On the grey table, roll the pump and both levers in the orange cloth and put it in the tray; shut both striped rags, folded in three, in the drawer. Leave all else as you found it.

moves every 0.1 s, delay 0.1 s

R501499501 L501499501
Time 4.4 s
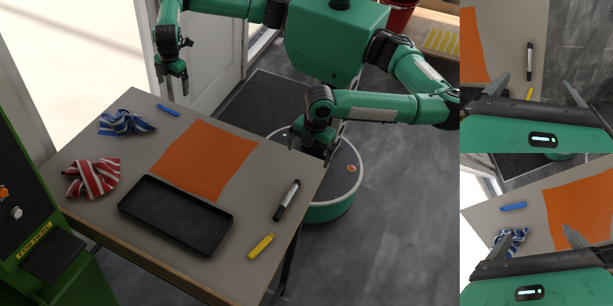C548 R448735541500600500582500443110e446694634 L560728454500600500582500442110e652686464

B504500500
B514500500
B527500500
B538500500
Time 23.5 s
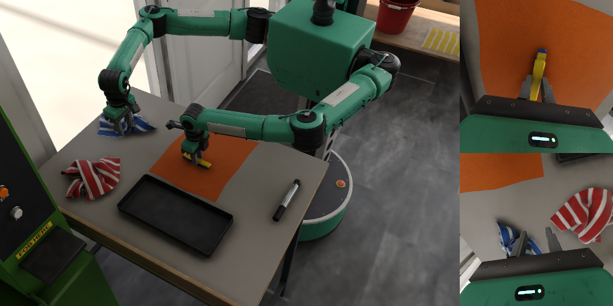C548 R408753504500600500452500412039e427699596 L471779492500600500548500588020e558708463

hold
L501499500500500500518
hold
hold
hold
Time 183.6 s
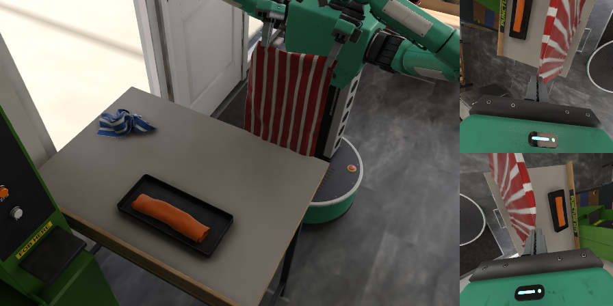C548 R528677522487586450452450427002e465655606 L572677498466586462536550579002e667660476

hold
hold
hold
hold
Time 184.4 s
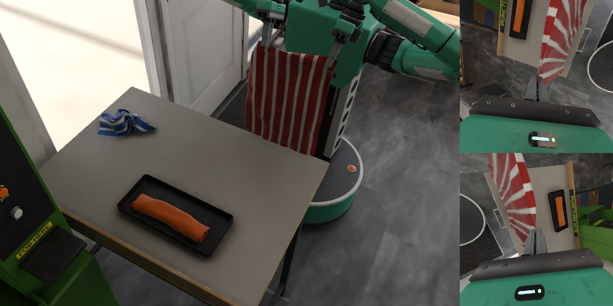C548 R528677522487586450452450427002e465655606 L572677498466586462536550579002e667660476

hold
hold
hold
R503505502 L504504502
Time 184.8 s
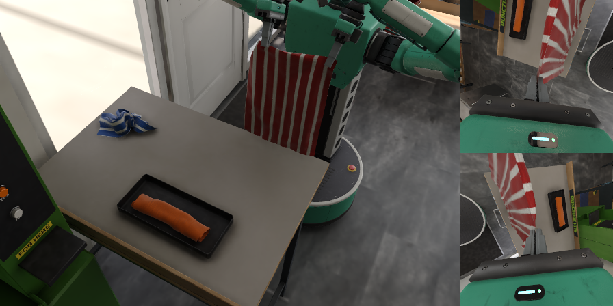C548 R528677522487586450452450427002e465655606 L572677498466586462536550579002e667660476

R507510502 L508510502
R510515502 L510514502
R511517502 L511517502
R510518502 L510518502
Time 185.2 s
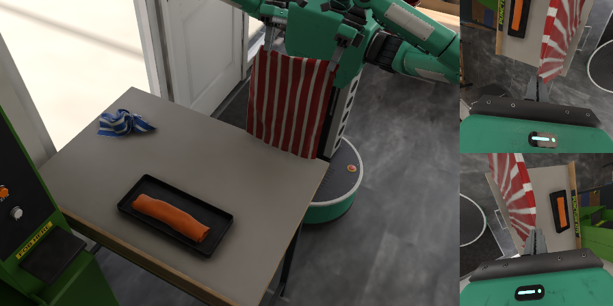C548 R531683523486586450452450428002e465656604 L576683498465586462536550579002e671664475

R507518501e500503496 L507518501
R502517499 L502516498
R497515495 L498515495
R493515491 L494515491
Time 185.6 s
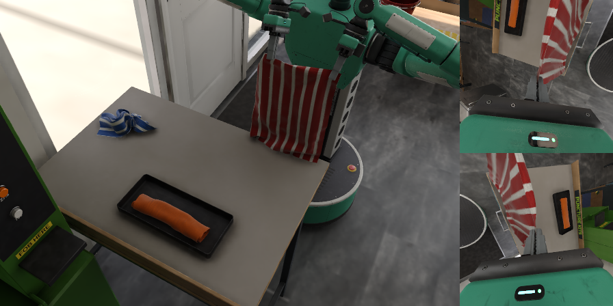C548 R532690521486586450452450428002e465658602 L577690497466586462536550579002e673668473

R492515488 L492516487
R491517486 L491517485e500510495
R491519484 L491518483
R489520481501500500500 L490520481500500500500
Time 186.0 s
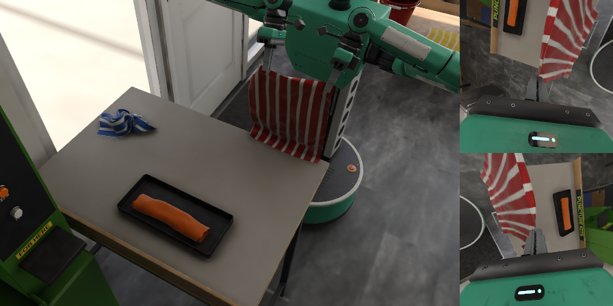C548 R529697516487586450452451427002e463661600 L573697491466586462536549579002e673671472

R488521479 L489521479501500500500
R487523478 L487522477
R487523477500500500500 L487524477
R486524476501500499500 L487525477501500499500
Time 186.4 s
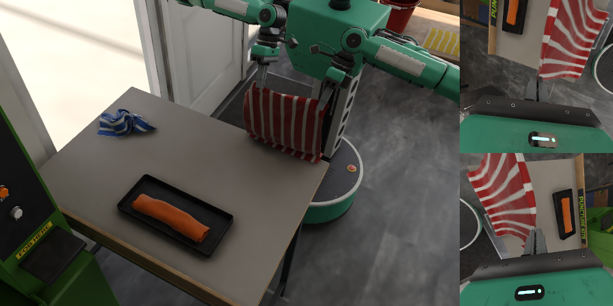C548 R523708504487586452452452427002e462669594 L567708480466586463536548580002e671679468

R485525476e498515489 L487525476e494513495
R484527475 L485526474e494513495
R485527474500500500500 L485527473500500500500e493516494
R485528473501500500500 L485529473e491516494
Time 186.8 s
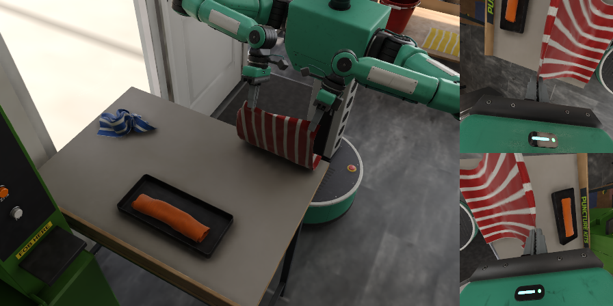C548 R517718494488587453451453426002e461674591 L562718470467587464537547580002e670683467

R484529473 L485529472501501500500
R484528473501500499500 L484528473501501500500
R484528474 L484528473501500499500
R483528474501499499500 L485527473501500499500
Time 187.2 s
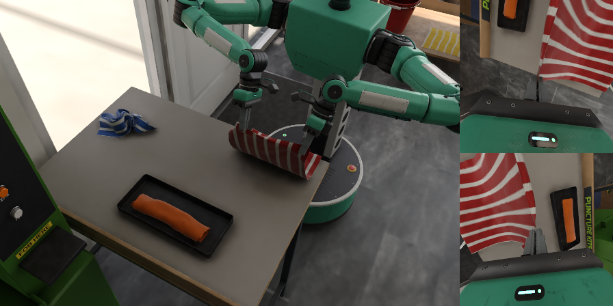C548 R510733481489588454451455425002e462684583 L554733456467588466538545581002e664692464

R484527474501499499500 L485527473501500499500
R484527473502500500500 L485527474501500499500
R484527473502500500500 L485527474502500499500
R485526474502500499500 L486527474e483512497
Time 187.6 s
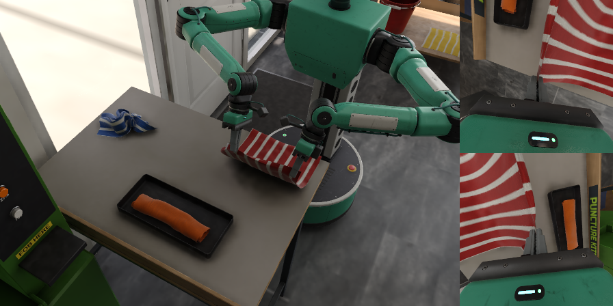C548 R503745469490590457451458423002e465692575 L548745444469590469538542582002e658698462

R485525475 L486526474502501500500e483510498
R485524476501500499500e512517482 L486523476502501499500e480511497
R486522477502500499500 L486522477502500499500
R485520477502500499500 L487521477502500499500
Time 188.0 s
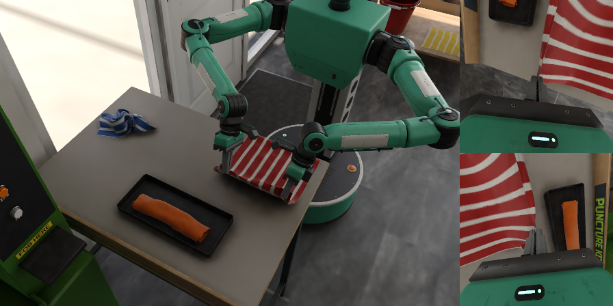C548 R497756457492591459451461422002e470699568 L542756433470591472540539583002e651702461

R486521477502500499500 L487521477502500499500
R486519477502500499500 L487519477502501499500
R487517479502500499500 L488517478502501499500
R489514483502500499500 L490513482502500499500
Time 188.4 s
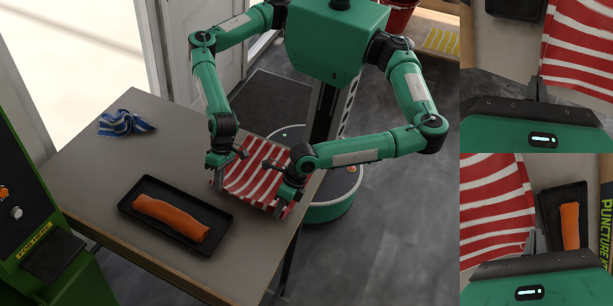C548 R492764448494592462450464421002e475704562 L537764424471592475541536584002e644706461

R491510487 L492509487
R495504494 L496504494
R498499499500500500500 L499500499500500500500
hold
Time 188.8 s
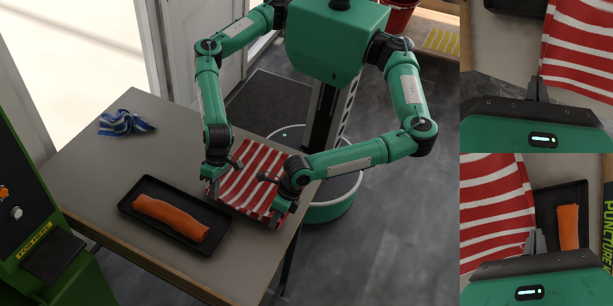C548 R489769443495593463450466420002e480709557 L534769419472593476541534585002e638709461

hold
hold
R498499498500500500514 L498498498500500500514
R496499495500500500528 L497498495500500500528
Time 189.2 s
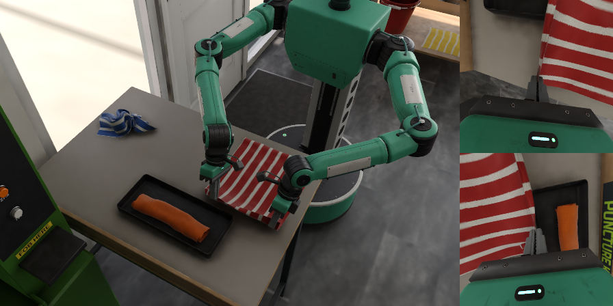C548 R489769443495593463450466420010e481709556 L534769418472593476541534584004e638710461

R496497494 L495496494
R497495495 L495494495
R498495498 L497494498
hold
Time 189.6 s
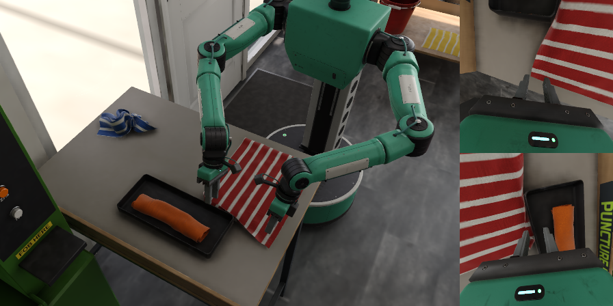C548 R487768440495593464450466420030e484709554 L532768416472593476541534585030e635709462

hold
hold
hold
R499492500 L500492500
R498485499 L499486499
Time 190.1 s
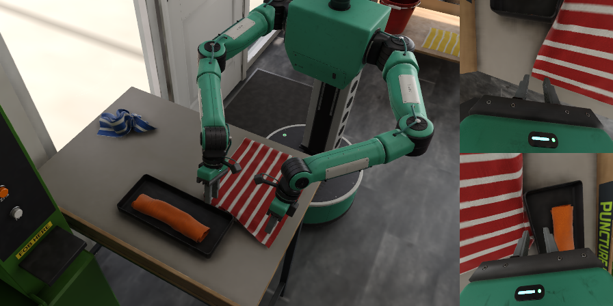C548 R487767440495593464450466420030e484709554 L532767416472593476541534585030e635709462

R498480500 L499480499
R497478501 L499479500
R493478506 L500477503501500501500
R489479513501500500505 L502477508503500503504
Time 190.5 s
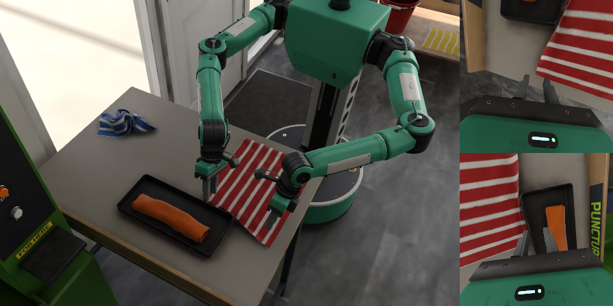C548 R486759439495593464451466420030e484706554 L532759415472593476541534585030e635706462

R481479523503500500500 L504476514504500506500
R475478531504500500504 L505475519506500509503
R470480538504500500500 L507475524507500511500
R467483542504499500505 L507477527508500512503
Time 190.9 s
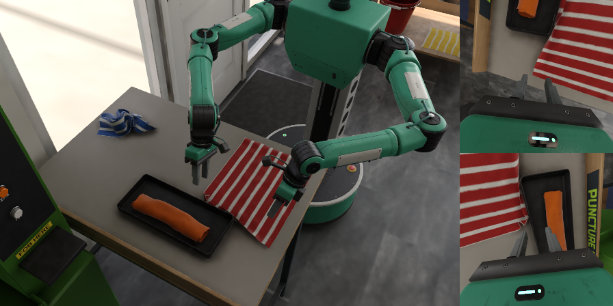C548 R475750451495595468451470418039e474699563 L534748422460590484537532587037e644704461

R466487544505499499500 L507479528508501512500e527503500
R467491545506500499505 L506480528508501512500e526502501
R468495546506500499500 L506482530508501511500
R470500547505499500505 L505484532508501511504
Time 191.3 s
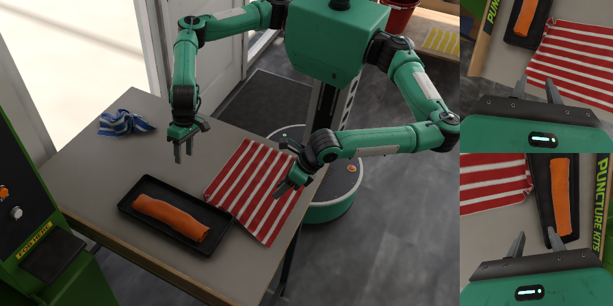C548 R461746470496597475451476416049e462697578 L537740434445583495533527590040e657705461

R471502548505500500500 L503485534508501512500
R472504550506500499505 L502487536508501512500
R474504550506500499500e484499535 L501488537508501512500
R475505551505500499504 L501489538508501512503
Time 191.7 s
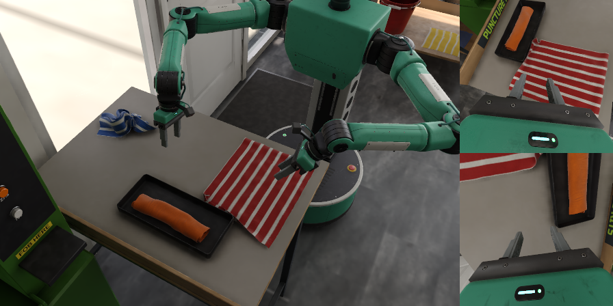C548 R448748491496598483451483414059e453697595 L538734449431572505529522593044e667709463

R475505550505500499500 L500489539508501512500
R475508551506500499500 L500489539508501512500
R475509549506500499500 L499490538507501511500
R475510548506500499500 L499491536507502511503
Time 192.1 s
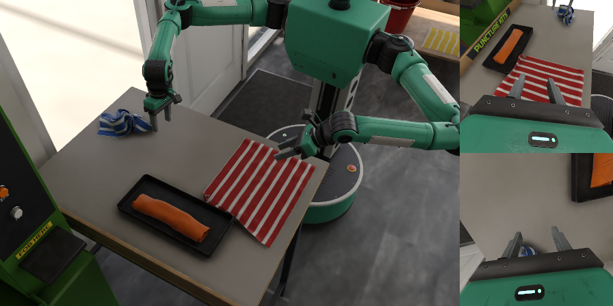C548 R437751512498599490451490413063e448698611 L537730466420559513527516595047e673713464

R475515546506500499500 L500492531506502510500
R475520544505500499500 L500494524504501507500
R478522538505500499500 L500496514502500504500
R483520530504500499500e498506513
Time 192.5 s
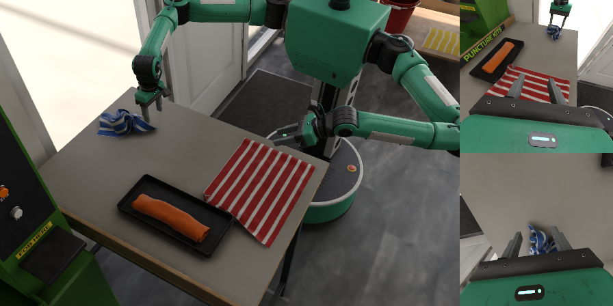C548 R426759530499600498451498413063e446702624 L537728476414549517527513595050e676715465

R491512516e499503505
R498503506
R501498501500500500500
hold
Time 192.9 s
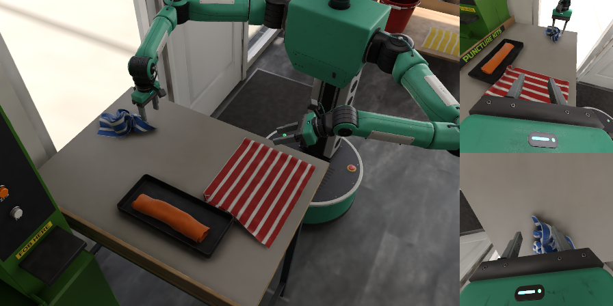C548 R424762534500600500451499413063e445702626 L537728476414548517527513595050e677715465

hold
hold
R501499500 L501499500
R502499499
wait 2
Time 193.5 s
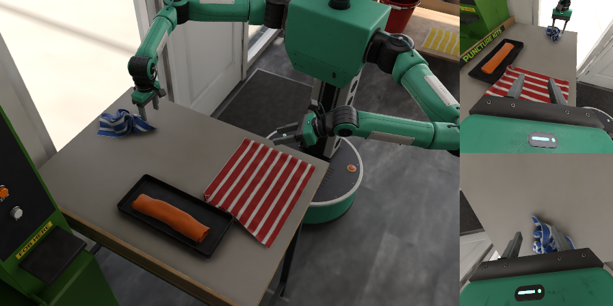C548 R424762534500600500451500413063e445702626 L537728476414549517527513595050e677715465

hold
R502512501500498500500
R503525500500496500500
R503534500500495500500
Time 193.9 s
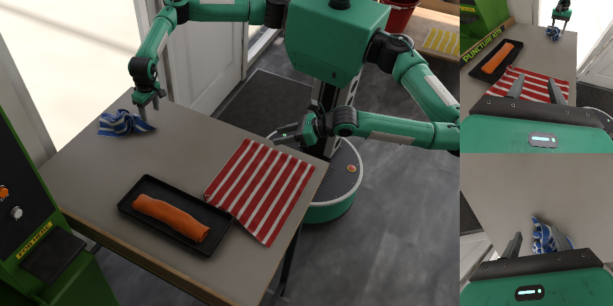C548 R424766534500600500453500412063e445705626 L537728476414548517527513595050e677715466

R502534499500495500495
R502530500
R501523501
R501512501
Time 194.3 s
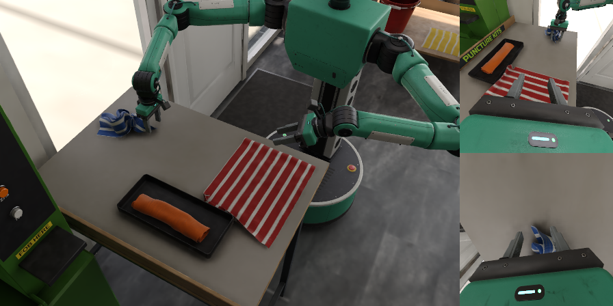C548 R425778533500600500458500409058e445709624 L537728476414549517527513595050e677715465

hold
R501499500
hold
R501499500500500500485
hold
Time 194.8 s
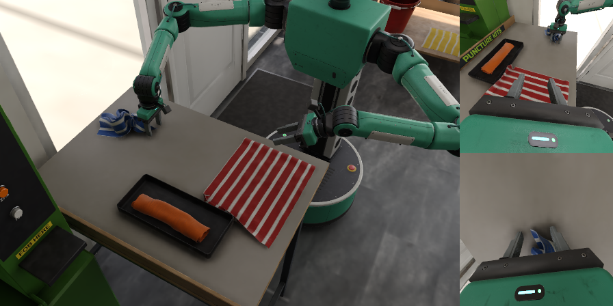C548 R425782533500600500458500409058e445710624 L537728476414549517527513595050e677715465

R501499501
hold
R501499501500500500485
hold
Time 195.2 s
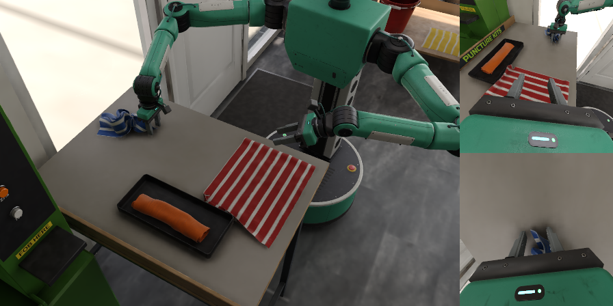C548 R425782533500600500458500409043e445710624 L537728476414549517527513595050e677715465

R501498501500500500485
hold
R501499502500500500493
R501499502500500500493
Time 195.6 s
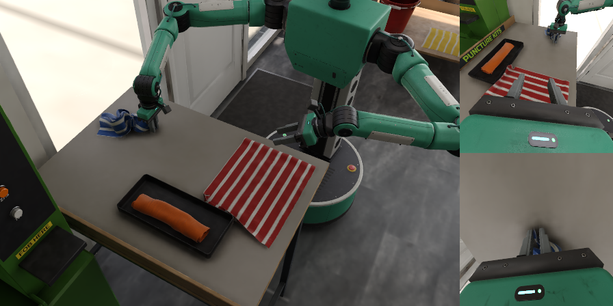C548 R425782534500600500458500409004e445710624 L537728476414549517527513595050e677715465

R501499501500500500495
hold
hold
hold
R499489501499500500500
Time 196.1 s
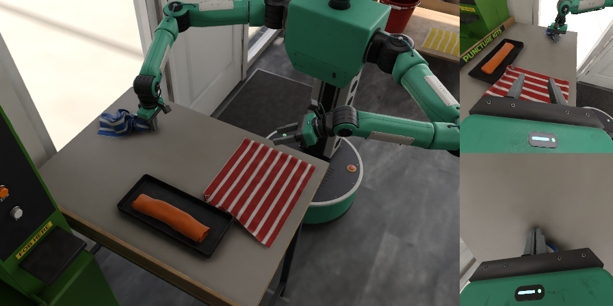C548 R425782534501600500458500409002e445710624 L537728476414549517527513595050e677715465

R498477501499500499500
R498467501499500498500e500486501 Le498501499
R499463501499500498500
R499460500498500498500 L501499500
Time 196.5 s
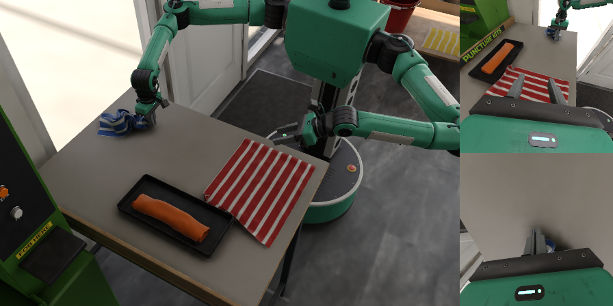C548 R424772534502600499458500409002e445705626 L537728476414549517527513595050e677715465

R500458499496501497500
R501456498495501497500
R502453497494501497500
R502451496493502497500
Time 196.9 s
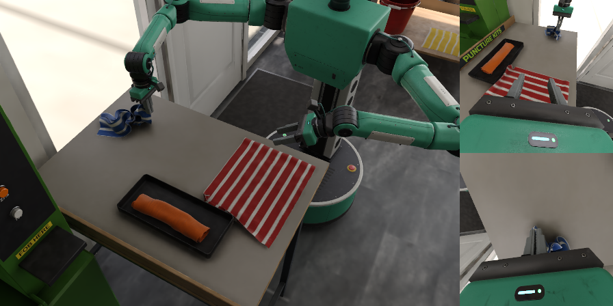C548 R424756533506600494457497410002e445702628 L537728476414549517527513595050e677715465

R503450497492502497500
R503450497491502497500e501486504
R504451497491503497500e501486503
R506451497492503497500e502487503
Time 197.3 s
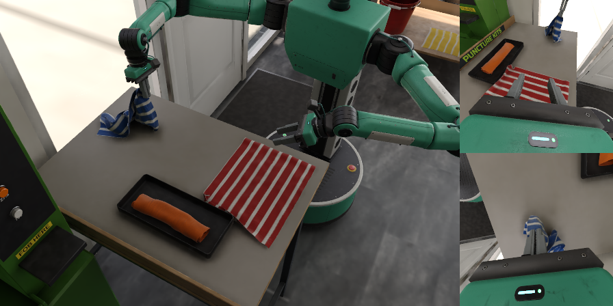C548 R425735532510598482454489412002e446696631 L537728475414549517527513595050e677715465

R508452496492503496500e502488500
R511450495491503496500
R513450494491503496500
R515450493491503495500
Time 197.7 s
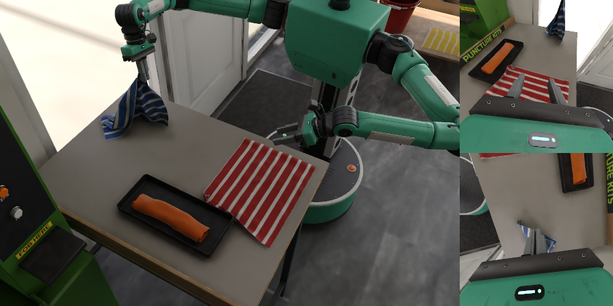C548 R428712530515594468449480417002e447690633 L537728475414549517527513595050e677715465

R516451492491503495500
R516455491492503496500
R516458492492503496500
R518460492492502496500e503488496
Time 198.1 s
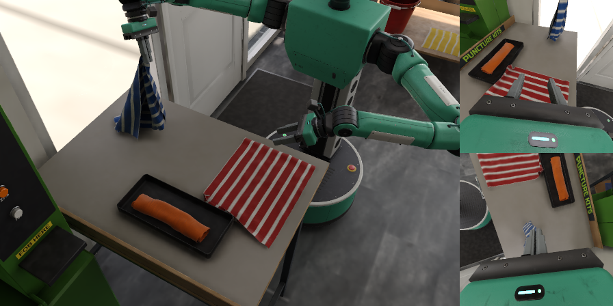C548 R434694527519589458444474421002e448686631 L537728476414549517527513595050e677715465

R520461492492502496500e503488495
R522463491492503496500e503489495
R524465491493503496500
R524467492493502497500
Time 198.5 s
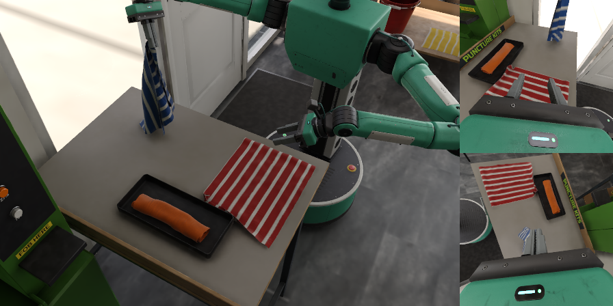C548 R443676522523581446439469427002e449680630 L537728476414549517527513595050e677715465

R522470493494502497500
R518475495495502497500
R514481496496501498500
R508490499497501499500
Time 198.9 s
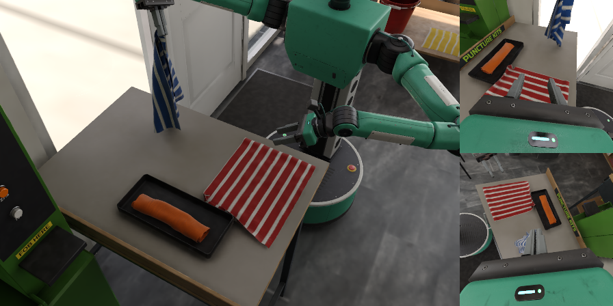C548 R451666520525576440436466431002e450678629 L537728475414549517527513595050e677715465

hold
R501499501
hold
hold
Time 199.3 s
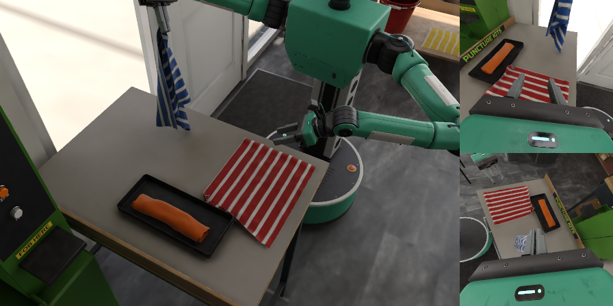C548 R453663519525574438435465432002e450677629 L537728476414549517527513595050e677715465

hold
hold
hold
hold
